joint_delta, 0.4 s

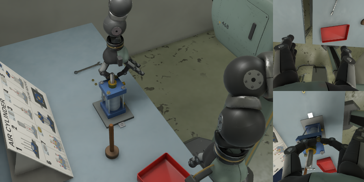R joints 118 36 -125 113 -65 14 -9, 489 -195 156, -1 0 -100, -99 13 1, 8, tips 0 -14 129, 23 100 131, 0 12 131, -23 98 133. L joints -33 139 32 90 -77 39 -148, 536 401 340, 0 0 -100, 0 -100 0, 126, tips 0 76 145, 23 -74 147, 0 -74 147, -23 -74 147. Torso joints 815. Base. Camera 866 606 996, -35 -60 -72, -88 47 4

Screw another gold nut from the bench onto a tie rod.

R500500500500500500501492t500503498i500502498m500493498r500502497 B500500500
